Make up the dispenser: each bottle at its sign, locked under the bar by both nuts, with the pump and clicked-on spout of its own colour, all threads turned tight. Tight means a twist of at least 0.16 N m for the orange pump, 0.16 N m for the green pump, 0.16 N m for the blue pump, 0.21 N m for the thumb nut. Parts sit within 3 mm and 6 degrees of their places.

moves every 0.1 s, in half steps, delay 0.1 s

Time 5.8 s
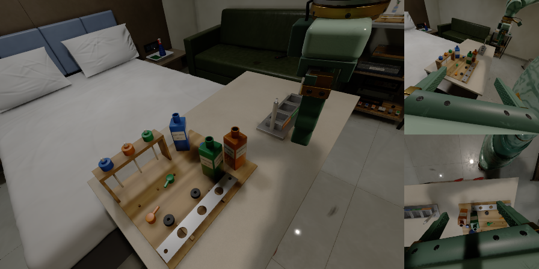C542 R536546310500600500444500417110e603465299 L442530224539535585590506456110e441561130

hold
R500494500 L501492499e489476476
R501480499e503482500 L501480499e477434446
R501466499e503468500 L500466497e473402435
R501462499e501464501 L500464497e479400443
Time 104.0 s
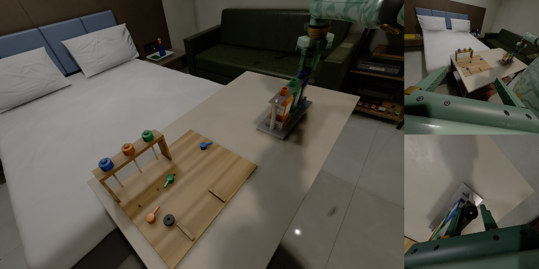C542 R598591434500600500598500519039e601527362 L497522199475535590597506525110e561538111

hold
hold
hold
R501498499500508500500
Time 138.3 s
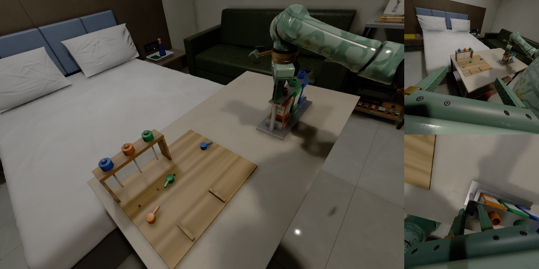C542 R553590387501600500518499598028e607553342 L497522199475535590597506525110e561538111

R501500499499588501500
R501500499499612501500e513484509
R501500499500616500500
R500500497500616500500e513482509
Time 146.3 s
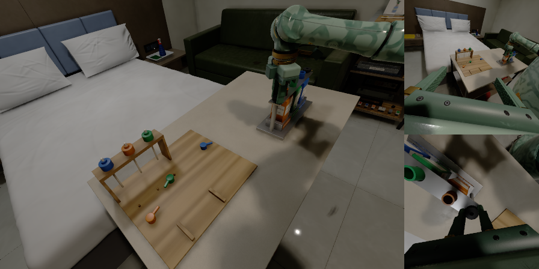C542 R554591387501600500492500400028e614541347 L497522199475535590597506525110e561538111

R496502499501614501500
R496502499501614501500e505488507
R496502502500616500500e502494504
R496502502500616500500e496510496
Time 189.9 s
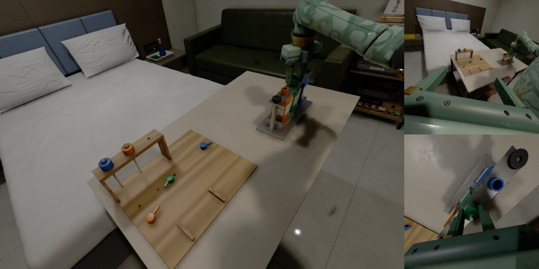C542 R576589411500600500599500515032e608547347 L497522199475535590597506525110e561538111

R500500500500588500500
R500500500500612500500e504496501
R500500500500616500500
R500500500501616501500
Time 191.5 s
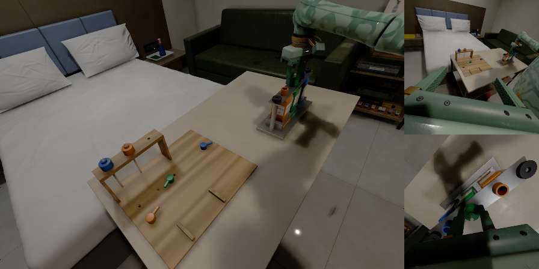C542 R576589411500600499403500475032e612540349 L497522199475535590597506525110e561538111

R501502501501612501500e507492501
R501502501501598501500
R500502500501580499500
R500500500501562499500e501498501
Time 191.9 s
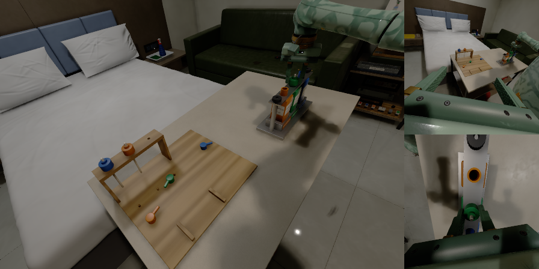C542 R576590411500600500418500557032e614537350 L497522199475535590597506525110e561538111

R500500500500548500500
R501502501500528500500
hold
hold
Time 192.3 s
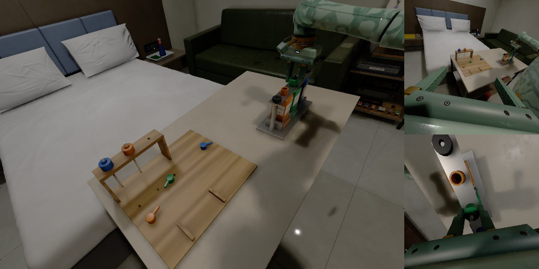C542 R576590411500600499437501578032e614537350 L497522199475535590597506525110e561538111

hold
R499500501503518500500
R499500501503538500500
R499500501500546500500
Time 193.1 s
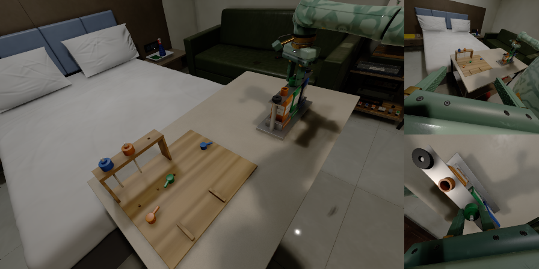C542 R576590411501600500465500594032e615536350 L497522199475535590597506525110e561538111

hold
R499500501500502500514
hold
hold
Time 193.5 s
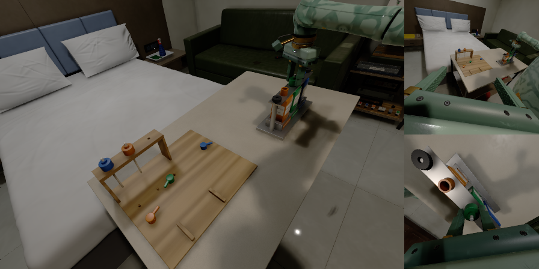C542 R575590411501600500467501594046e615536350 L497522199475535590597506525110e561538111

hold
R501500499501492501500
R501498499500456500500e497510494
R500496500500416500500
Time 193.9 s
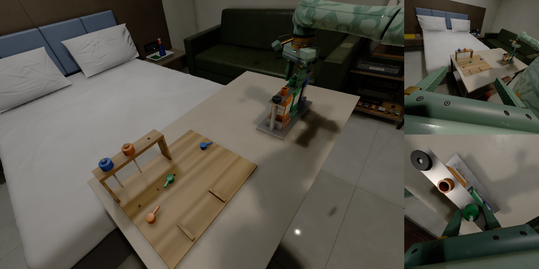C542 R575590411500600500465500594046e615536350 L497522199475535590597506525110e561538111

R499496501500394500500
R501496501501390499500e493514496
R501496501501390499500
R501496499499390499500
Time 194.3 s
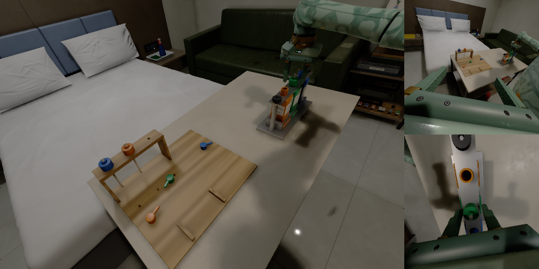C542 R575589411500600500414500550046e614538349 L497522199475535590597506525110e561538111

R501496499499390499500e493508499
R500496500500390500500
R500496500501390499500
R500496500501390499500e493510499
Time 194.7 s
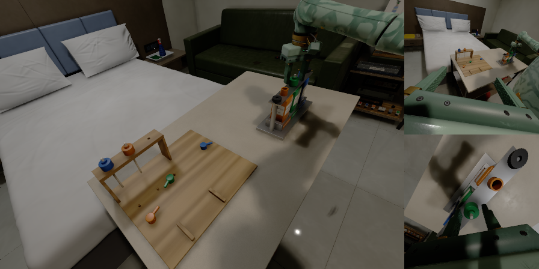C542 R576588411500600500404500473046e612540349 L497522199475535590597506525110e561538111

R500496500499390499500
R500496500499390499500
R501496501501390499500e491510498
R503496500501390499500
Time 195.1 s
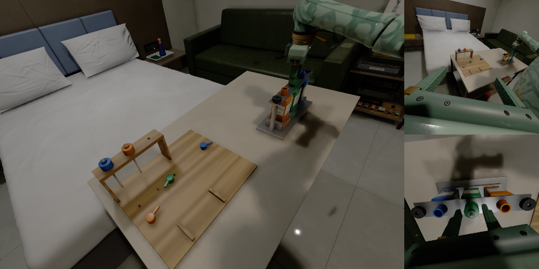C542 R575588411500600500452500412046e611541349 L497522199475535590597506525110e561538111

R500496500500390500500e490512496
R500496500499390499500
R500496500499390499500
R500496500501390499500e491510498
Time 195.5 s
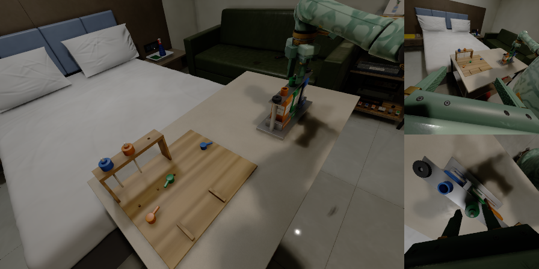C542 R576587411500600500529500404046e609544348 L497522199475535590597506525110e561538111

R500496500501390499500
R500496500500390500500e490512496
R500496500500390500500
R500492500500398500500
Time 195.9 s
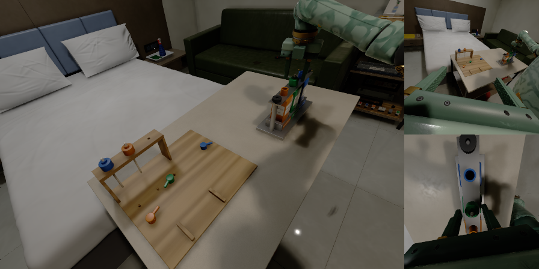C542 R576586411500600500593500463046e607546348 L497522199475535590597506525110e561538111

R501474499501434499500
R497454497501474499500e510478512
R483436492503494500500e516468515
R462430482507496501506e519464515
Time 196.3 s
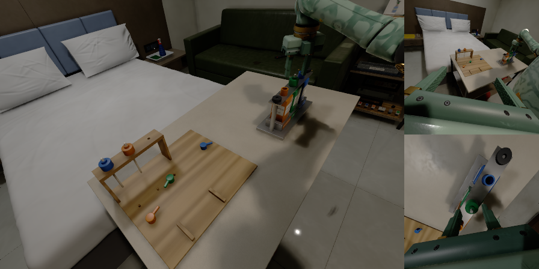C542 R575581411501600501600499502046e609544349 L497522199475535590597506525110e561538111

R435444470516490501500e512478508
R413468461521484501500e496502502
R402488456523478502500e481522497
R398498455524472503500e471534493
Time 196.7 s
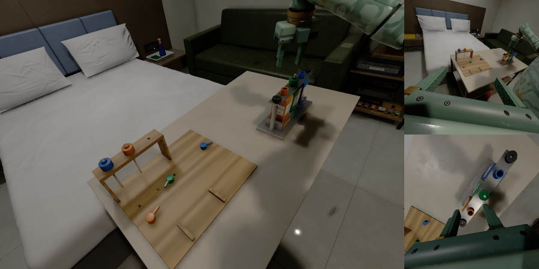C542 R563570405500599511600499509052e611540350 L497522199475535590597506525110e561538111

R398504455524470506500e464538492
R398504455523472508500e460540490
R398504455523472510500
R396504453523470510500
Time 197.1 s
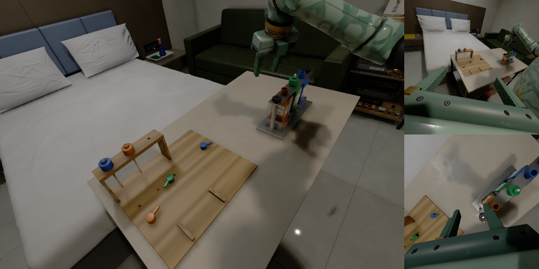C542 R539570395492595530595498531052e601549349 L497522199475535590597506525110e561538111

R397504452519470509500
R396504451514470508500e450518501
R396506451507470507500e444512508
R397508449502470504500e441502517
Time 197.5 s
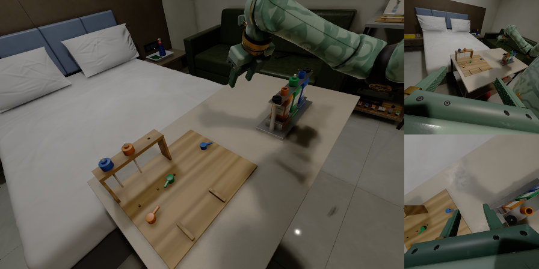C542 R517571385479590539586498551052e591553349 L497522199475535590597506525110e561538111

R399508448499472501500e437492521
R399508448499472501500e433490520
R399508448499470501500e430488517
R400508446499470501500e428488513
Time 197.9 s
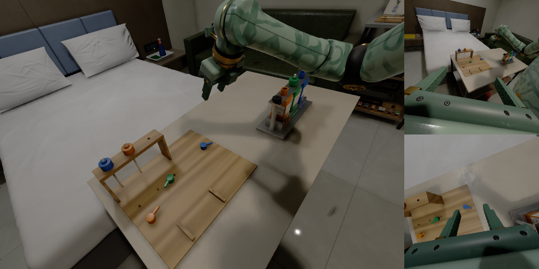C542 R498573376471589535576499566052e581551353 L497522199475535590597506525110e561538111

R400508446499470501500e424488506
R399508448499470501500e422492499
R399508448499470501500e419494491
R399508448499470501500e417498481
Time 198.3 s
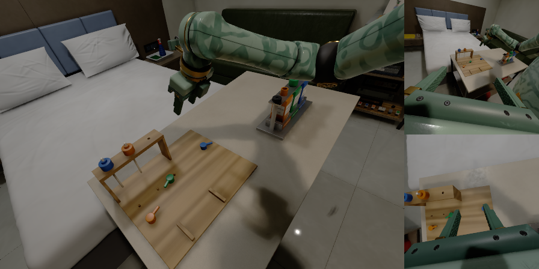C542 R477575364465589528560499580052e564549354 L497522199475535590597506525110e561538111

R400510446499472501500e417502470
R402510447499474501500e416502461
R404508450499480501500e419500455
R412508454499486501500e423498454
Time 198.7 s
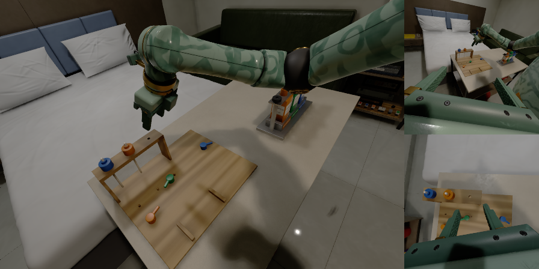C542 R453577352459589519541499591052e542548346 L497522199475535590597506525110e561538111

R429506462499492501500e437498459
R449504472499496501500
R474502487
R493502496
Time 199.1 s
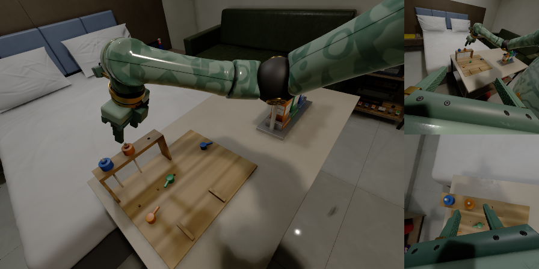C542 R440578345458589517536499593052e533548340 L497523199475535590597506525110e561538111

hold
hold
R494522503
R485544505
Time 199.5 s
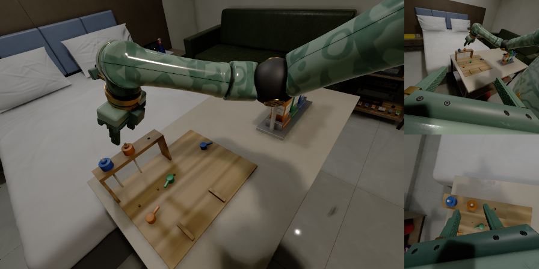C542 R439578345458589517536500593052e532548339 L497522199475535590597506525110e561538111

R480558506
R480556506500498500500
R485550505
R489538503500500500500
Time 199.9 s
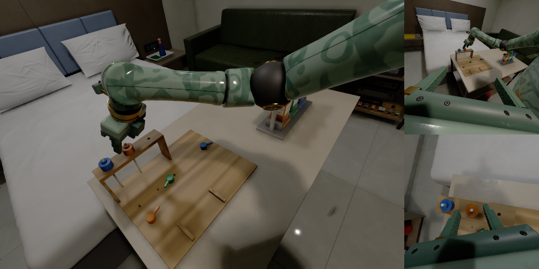C542 R435589346458589516535500594052e530548337 L497522199475535590597506525110e561538111

R494520503
hold
hold
R500498500500500500460
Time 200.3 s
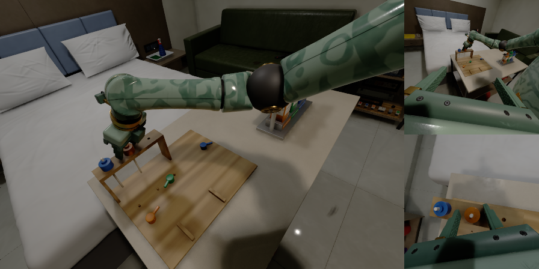C542 R433594347458589516535500594052e529549335 L497522199475535590597506525110e561538111

R500498500500500500460
R501500499500500500460
hold
hold
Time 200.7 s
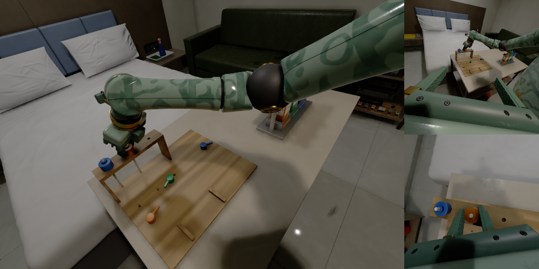C542 R433594347458589516535500594032e529549335 L497522199475535590597506525110e561538111

hold
R500478500
R500454500
R501430501
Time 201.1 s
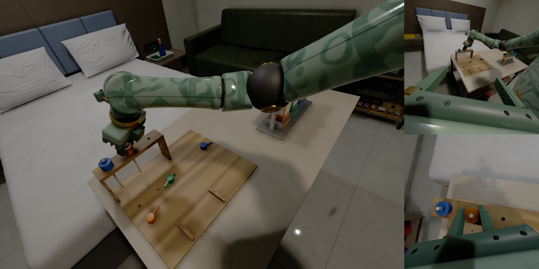C542 R433591347458589516535499594032e529548336 L497522199475535590597506525110e561538111

R501420501
R501414501e486482503
R500416500
R501416501
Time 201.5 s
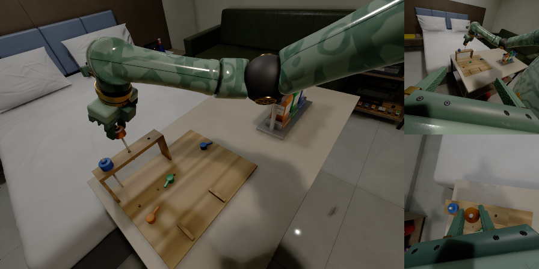C542 R434572347458589516535500594032e526544338 L497522199475535590597506525110e561538111

R510414507
R538426524
R566442544
R583466557e565502554
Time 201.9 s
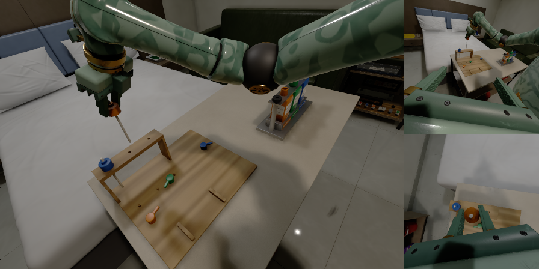C542 R440557351458589516535500594032e529540343 L497523199475535590597506525110e561538111

R592486563e577506555
R596498561e587506553
R599500558e593504547
R600500557501500499500e592508536
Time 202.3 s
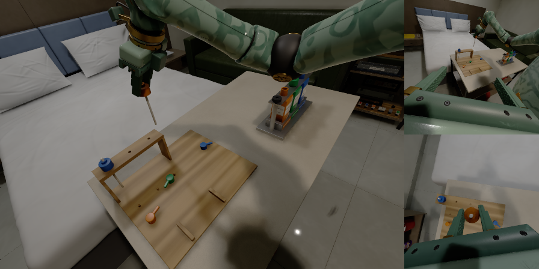C542 R460555364457589516535500594032e547542354 L497522199475535590597506525110e561538111

R601500552e589514522
R603500551501502499500e584520509
R605500548500506497500e581524501
R607502544500510497500e578526493
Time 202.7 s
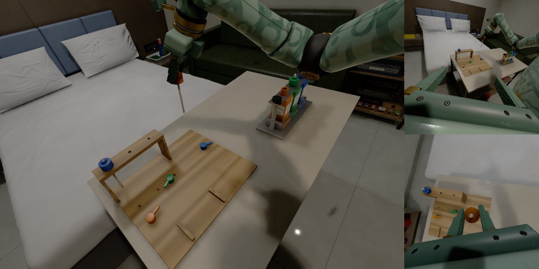C542 R481555374457589517536500593032e564546356 L497522199475535590597506525110e561538111

R609502541499514499500e576524488
R609502538499516499500e576522486
R612502535500516497500e576518483
R612502532501516499500e575516477
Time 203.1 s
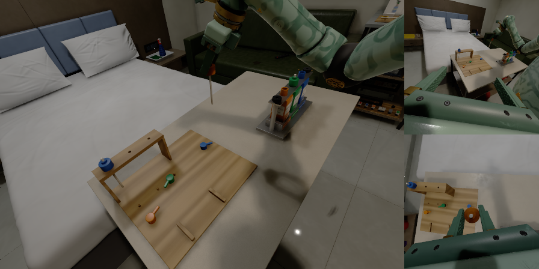C542 R501555381459589520544500590032e576550354 L497522199475535590597506525110e561538111

R613502528501518499500e575514474
R614502524500518497500e574512470
R614500521499516499500e574508467
R614502518499516499500e582498467
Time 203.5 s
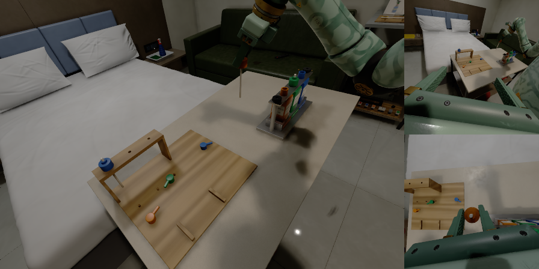C542 R524555386462589525555500584032e591554348 L497522199475535590597506525110e561538111

R615502516499518499500e588492464
R617500515499518499500
R615500514501516499500
R609500511501514499500
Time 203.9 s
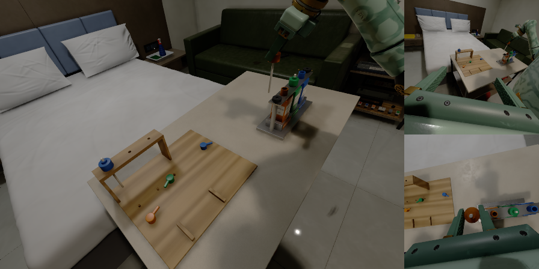C542 R551555389465589530565500576032e611554337 L497522199475535590597506525110e561538111

R601500511499512499500e542504457
R583500511499508499500
R560502506
R533502503
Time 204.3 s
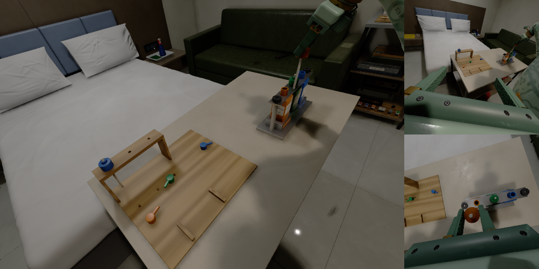C542 R567555391467589531569500572032e616554331 L497522199475535590597506525110e561538111

hold
hold
hold
hold
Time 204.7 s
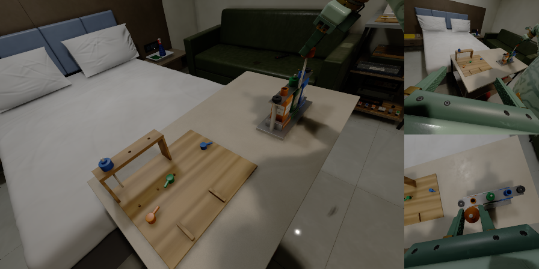C542 R569555391467589531569500572032e618554329 L497522199475535590597506525110e561538111

R488500513
R476502524
R467502530
R469504528
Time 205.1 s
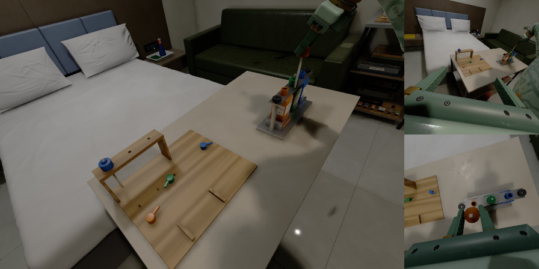C542 R566555394467589531569500572032e616554332 L497522199475535590597506525110e561538111

R474508522e465512517
R482514516
R489528509
R497542503
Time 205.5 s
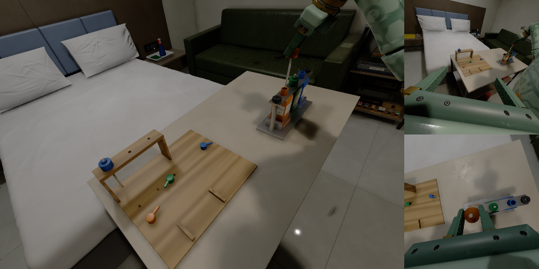C542 R561559399468589531569500572032e608557335 L497522199475535590597506525110e561538111

R501558501
R503570500e443554453
R501578499
R500574500500502500500
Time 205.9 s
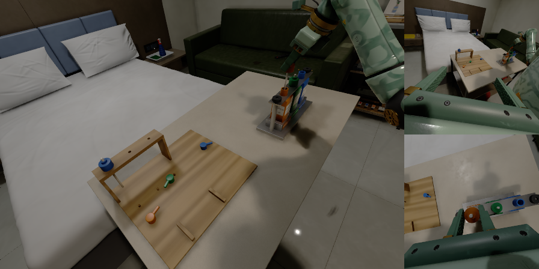C542 R561571399467589531569500572032e601564329 L497522199475535590597506525110e561538111

R501560501
R503544500e475518474
R501524499
hold
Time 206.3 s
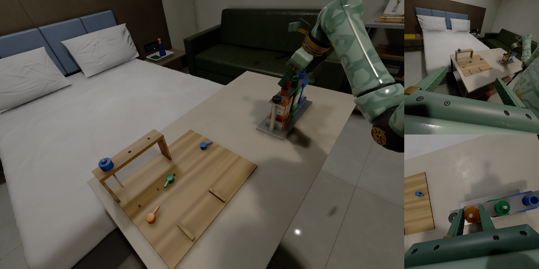C542 R561583399467589531569500572032e592571321 L497522199475535590597506525110e561538111

hold
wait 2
R500502500
R500506500
R501510499
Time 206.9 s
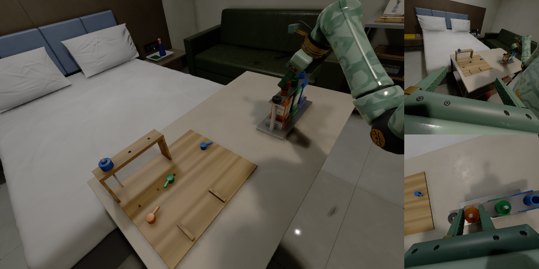C542 R561583399467589531569500572032e592571321 L497522199475535590597506525110e561538111

R501508499
R500508500
R500510500
R500510500
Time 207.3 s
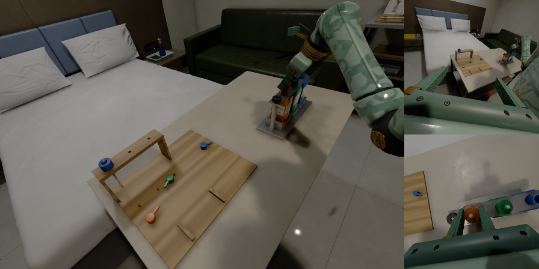C542 R561585399467589531570500572032e591572320 L497522199475535590597506525110e561538111

R500510500
hold
hold
hold
